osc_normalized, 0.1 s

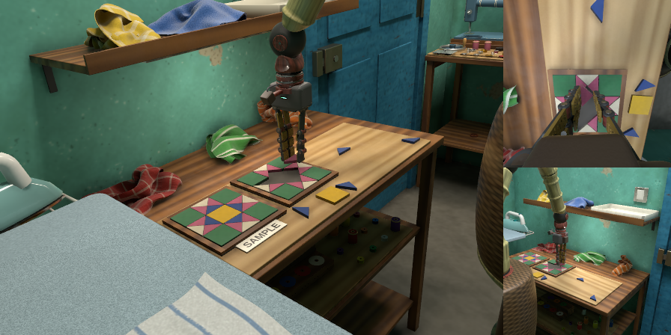R 585 207 829, 0 -1 -100, -99 -16 0, 26. Camera -150 893 1273, 72 -54 -43, -63 -77 -9

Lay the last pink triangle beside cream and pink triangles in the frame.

[-0.001, 0.145, -0.014, 0.000, 0.005, -0.011, 0.69]
